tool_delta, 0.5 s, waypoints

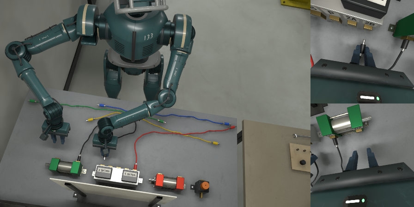R -336 1231 362, -5 94 -33, -99 -1 12, 27. L -118 1290 321, -4 93 -36, -99 0 12, 13. Base. Camera 1343, 9 90 42, 99 -10 0

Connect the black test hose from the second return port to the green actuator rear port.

R500500500 L522502509500500500487 B500500500
